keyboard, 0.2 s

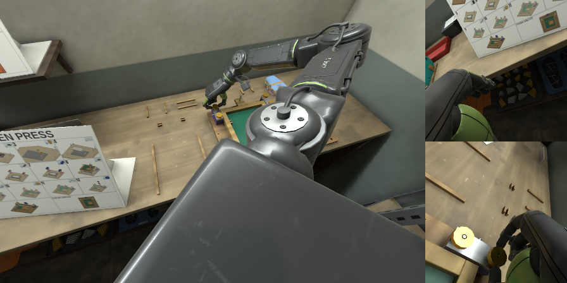R 11 520 514, 0 100 0, -97 0 -23, 15, tips 13 26 107, 18 67 108, 6 45 63, -10 42 57, -22 42 51. L -454 410 -202, 1 100 0, 54 0 -84, 96, tips 15 12 123, 21 -106 124, 4 -106 125, -13 -107 122, -28 -104 102. Base. Head -57 57. Camera 1379, 0 84 54, 100 0 0

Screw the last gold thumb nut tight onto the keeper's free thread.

R> z2 thumb 0 0 -1 index 0 1 0 middle 0 -1 2 ring 0 -1 1
